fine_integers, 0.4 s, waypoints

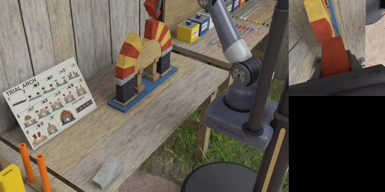R 627 -77 483, 0 28 -96, -100 0 0, 50. Base. Camera -348 1350 1197, 47 -66 -59, -81 -59 1
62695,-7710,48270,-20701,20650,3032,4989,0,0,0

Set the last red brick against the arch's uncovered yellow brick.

65336,-358,43755,-19850,19873,4296,4089,25,24,0
